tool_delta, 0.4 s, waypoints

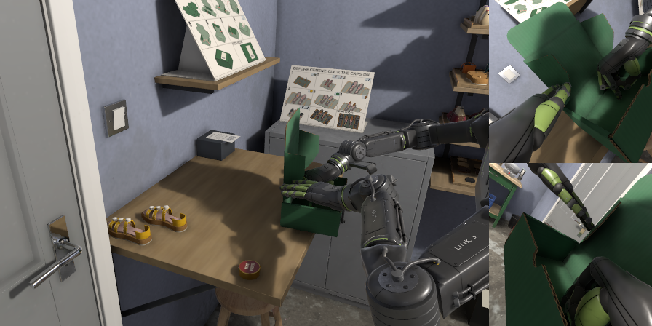R 204 581 997, -35 91 -24, -76 -42 -49, 0, tips 21 43 81, 18 42 122, 6 44 74, -10 41 66, -22 39 60. L 185 523 849, -24 92 30, 63 38 -68, 28, tips 55 -104 75, 29 -143 97, 2 -150 106, -18 -145 98, -40 -123 85. Base. Camera 1515, 1 41 91, 100 -1 0

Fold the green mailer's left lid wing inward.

R501488512504501500500t501502500i503486492m500500500r500500501l500500501 L510493500500491481503i507498496m503497496r500501501 B500500500
